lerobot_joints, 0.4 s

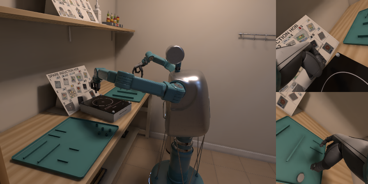R joints 119 70 -79 122 75 -91 60, 502 -318 173, 0 0 -100, 99 -17 0, 44, tips 18 1 124, 24 84 125, 5 34 76. L joints 121 31 -109 74 104 -41 15, 692 123 110, 5 -16 -99, -88 47 -12, 0, tips 21 -44 80, 17 -48 125, 6 -44 75. Torso joints 194. Base. Camera 57 1163 529, 26 -91 -32, -95 -30 6
{"right_j1.pos": 118.9, "right_j2.pos": 70.3, "right_j3.pos": -78.9, "right_j4.pos": 122.3, "right_j5.pos": 75.4, "right_j6.pos": -90.8, "right_j7.pos": 59.6, "right_grip.pos": 45, "right_thumb_x.pos": 17.5, "right_thumb_y.pos": 0.6, "right_thumb_z.pos": 123.9, "right_index_x.pos": 24.5, "right_index_y.pos": 84.3, "right_index_z.pos": 124.9, "right_middle_x.pos": 5.5, "right_middle_y.pos": 33.9, "right_middle_z.pos": 75.9, "left_j1.pos": 121.1, "left_j2.pos": 30.9, "left_j3.pos": -109.4, "left_j4.pos": 73.6, "left_j5.pos": 103.9, "left_j6.pos": -40.6, "left_j7.pos": 15.0, "left_grip.pos": 0, "left_thumb_x.pos": 21.5, "left_thumb_y.pos": -43.9, "left_thumb_z.pos": 80.3, "left_index_x.pos": 17.5, "left_index_y.pos": -48.3, "left_index_z.pos": 124.7, "left_middle_x.pos": 6.1, "left_middle_y.pos": -43.5, "left_middle_z.pos": 74.6, "t1.pos": 194.3, "forward.pos": 0.0, "left.pos": 0.0, "turn_left.pos": 0.0}

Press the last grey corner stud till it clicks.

{"right_j1.pos": 118.9, "right_j2.pos": 70.3, "right_j3.pos": -78.9, "right_j4.pos": 122.3, "right_j5.pos": 75.4, "right_j6.pos": -90.8, "right_j7.pos": 59.5, "right_grip.pos": 45, "right_thumb_x.pos": 17.6, "right_thumb_y.pos": 0.3, "right_thumb_z.pos": 123.9, "right_index_x.pos": 24.5, "right_index_y.pos": 84.2, "right_index_z.pos": 125.0, "right_middle_x.pos": 5.4, "right_middle_y.pos": 34.1, "right_middle_z.pos": 76.4, "left_j1.pos": 123.5, "left_j2.pos": 24.9, "left_j3.pos": -112.9, "left_j4.pos": 75.5, "left_j5.pos": 101.0, "left_j6.pos": -37.9, "left_j7.pos": 24.9, "left_grip.pos": 0, "left_thumb_x.pos": 21.4, "left_thumb_y.pos": -43.9, "left_thumb_z.pos": 80.4, "left_index_x.pos": 17.5, "left_index_y.pos": -48.8, "left_index_z.pos": 124.8, "left_middle_x.pos": 6.4, "left_middle_y.pos": -44.0, "left_middle_z.pos": 75.1, "t1.pos": 194.2, "forward.pos": 0.1, "left.pos": 0.0, "turn_left.pos": 0.0}
